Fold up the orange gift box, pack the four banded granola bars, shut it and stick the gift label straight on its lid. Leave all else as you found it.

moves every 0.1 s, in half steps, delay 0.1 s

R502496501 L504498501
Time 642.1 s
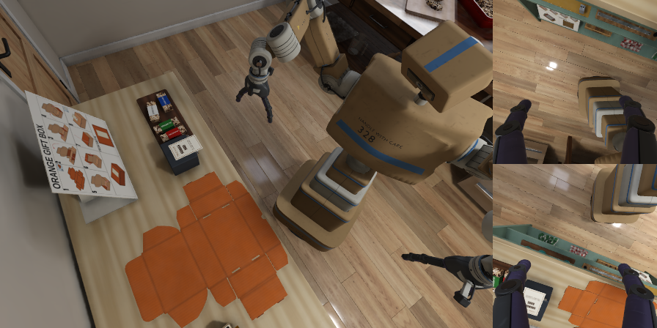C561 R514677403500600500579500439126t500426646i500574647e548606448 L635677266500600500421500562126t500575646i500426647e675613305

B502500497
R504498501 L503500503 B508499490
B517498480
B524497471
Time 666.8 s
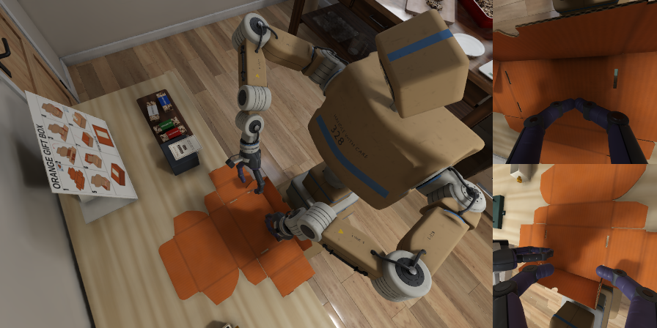C561 R507697335508586450444546569059t500463637i500538638e506620425 L534721308477596518548527417000t500506644i500495643e591643262

R400514508491498496500 L545510533t500501501i500499501
R406520506491498496500 L531516522t500504502i500496503
R410532505489498497500t500498501 L517522510i500496502
R432548501 L505520503
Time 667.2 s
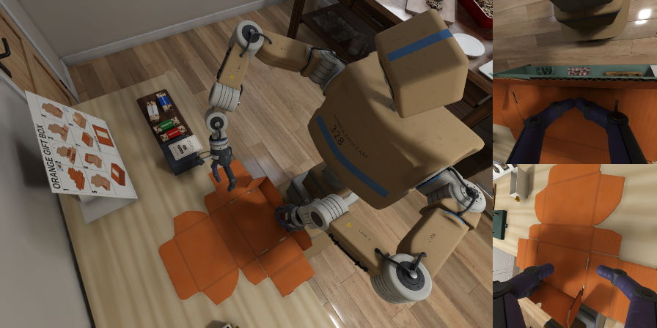C561 R485702337513582444445553565059t500463637i500538639e503629425 L542724314477596518548527417001t500509646i500492646e591646262

R458568499496500501500 L502512499
R486576496 L504506499
R502580493 L504506499
R509564493 L504506501
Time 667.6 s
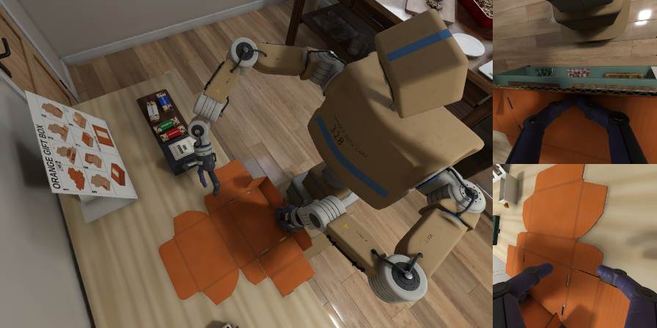C561 R477716336513580442445555563061t500461638i500538639e502640420 L542727314477596518548527417003t500509646i500490646e591647262

R505530496 L502506499
L502506499
Lt500502501
Lt500503501
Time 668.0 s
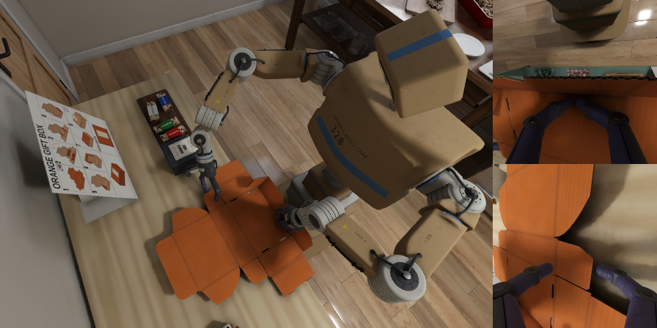C561 R477723336513580442445555563061t500461638i500538639e501643419 L542728314477596518548527417002t500509645i500490646e591648262

hold
hold
Lt500504501
hold
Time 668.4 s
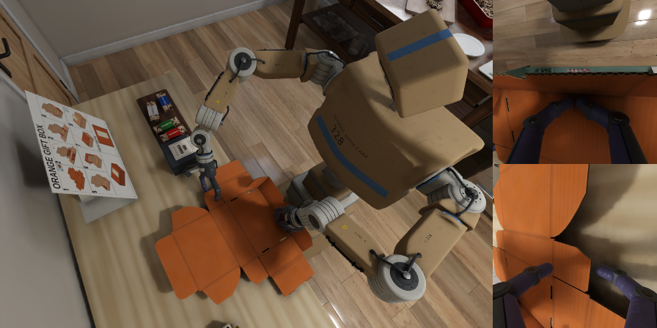C561 R477723336513580442445555563061t500461638i500538639e501643419 L542728314477596518548527417003t500509645i500490646e591648262

R504496501 Lt500504502
hold
Lt500504502
Lt500504502
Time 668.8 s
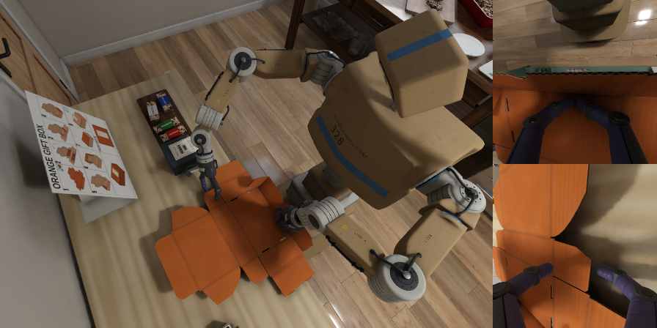C561 R477723336513580442445555563061t500461638i500538639e501642419 L542728314477596518548527417003t500510646i500490646e591648262

hold
R505498496
R512498484 Lt500504502
R520498469 L504498499
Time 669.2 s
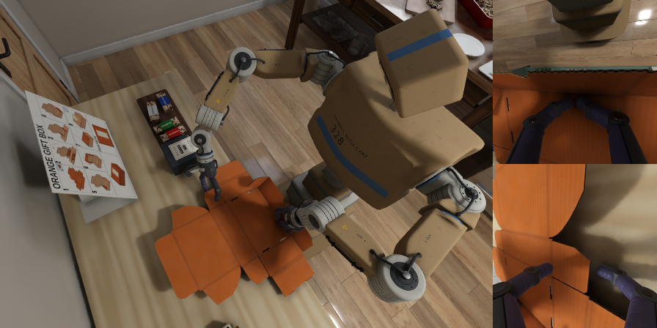C561 R478723335513580442445555563061t500461638i500538639e502643418 L542728314477596518548527417003t500510646i500490646e591648262

R524498462500498500500 L502492501500498500500t500504502
R523496464 L501486502
R516496477 L500476500t500504501
L496468499
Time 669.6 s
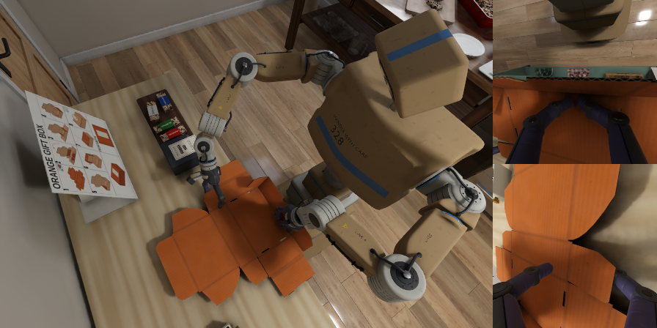C561 R482723327514580442444555562061t500461638i500539639e503643413 L542726315477596518549527417006t500513648i500490646e591646262

L473468493t500499499
Ri500499500 L450476485500498500500t500497499e486478516
L436486481t500497499
L429492479
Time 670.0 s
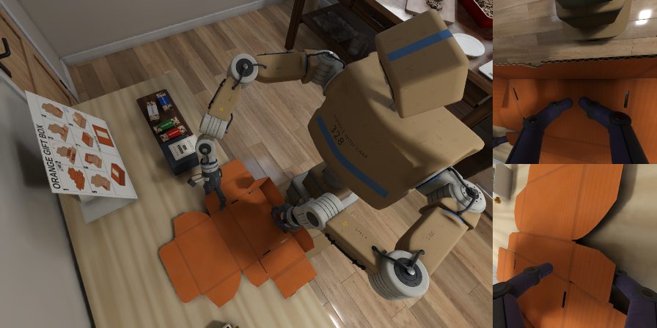C561 R482723327514580442444555562061t500461639i500539639e503643413 L534721312477596518549527417006t500512647i500490646e588642266

Ri500499499 L439504482
L452514487
Ri500499499 L475522493
L493526496
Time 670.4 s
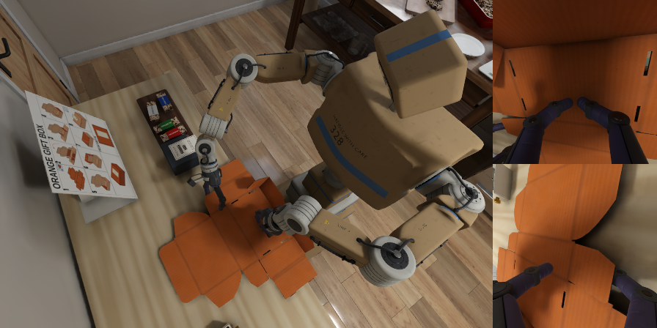C561 R482723327514580442444555562060t500461639i500538638e503643413 L522723309478596518549527417005t500511646i500490646e584644272

L501524498
Ri500499500 L505522496
L507524496
L508526498
